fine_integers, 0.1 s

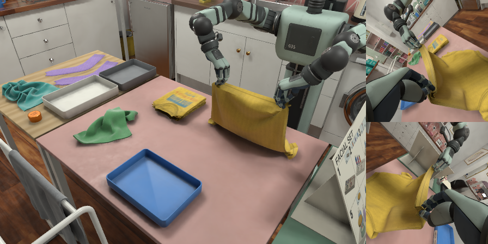R 630 -117 1040, -1 1 -100, 27 96 1, 0, tips 14 36 102, 19 49 105, 4 49 105, -10 43 103. L 628 133 1040, -1 0 -100, -26 96 0, 0, tips 9 -45 99, 18 -41 104, 2 -50 107, -10 -41 102. Base. Camera 1447 357 1534, -63 -50 -59, -62 78 0
62978,-11703,103951,-4228,-31038,-105,14,1421,3632,10222,1904,4901,10516,408,4912,10523,-1038,4346,10263,62825,13300,103978,4150,-31031,-43,0,886,-4512,9911,1847,-4127,10389,221,-4987,10683,-1028,-4060,10203,0,0,0

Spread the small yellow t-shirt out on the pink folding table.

63562,-11758,103403,-4231,-31057,-105,0,1729,6275,8677,1652,2933,9561,418,3823,10008,-1029,4291,10240,63425,13307,103467,4151,-31046,-39,0,1693,-6465,8645,1573,-2616,9557,393,-3563,9935,-1028,-4130,10225,-6,-8,-4
